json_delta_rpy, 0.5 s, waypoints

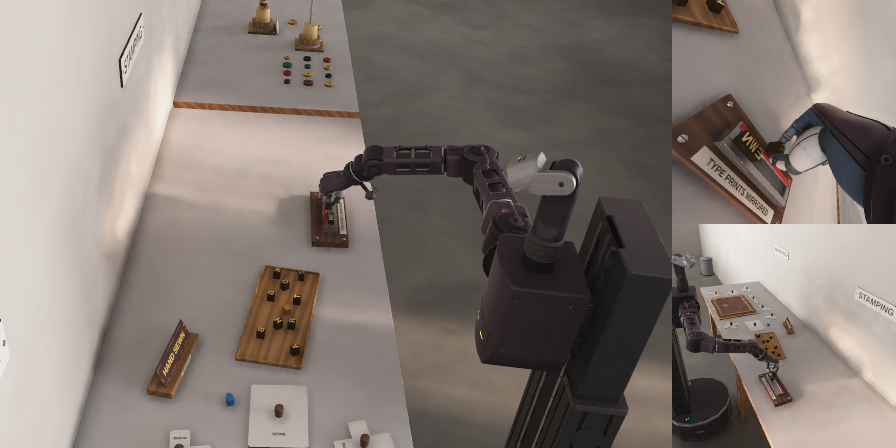R 466 -549 868, 8 -35 -93, 99 17 2, 6, tips 13 26 104, 13 52 106, 6 37 54, -8 35 49, -18 35 44. Base. Camera 427 1104 1983, 1 -81 -58, -99 -7 9

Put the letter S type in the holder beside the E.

{"arm": {"position": {"x": -7.1, "y": -14.2, "z": -17.0}, "rotation": {"roll": -0.5, "pitch": 0.2, "yaw": -1.8}, "grip": 0.00, "thumb": {"thumb_x": 0.7, "thumb_y": 8.5, "thumb_z": -2.3}, "index": {"index_x": 1.0, "index_y": -7.9, "index_z": -2.1}, "middle": {"middle_x": 0.0, "middle_y": 0.0, "middle_z": -0.1}, "ring": {"ring_x": -0.3, "ring_y": -0.4, "ring_z": 0.2}, "little": {"little_x": 0.4, "little_y": -0.3, "little_z": 0.2}}, "base": {"forward": 0.0, "left": 0.1, "turn_left": 0.0}}
